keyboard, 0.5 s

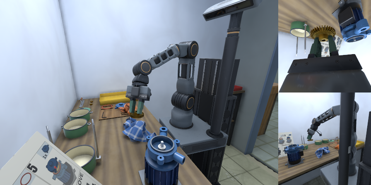R -19 234 486, -16 88 -45, 94 0 -34, 23. Base. Camera 445, -1 30 95, 100 2 0

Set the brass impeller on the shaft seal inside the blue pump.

> d54 r12 s104 q15 x6
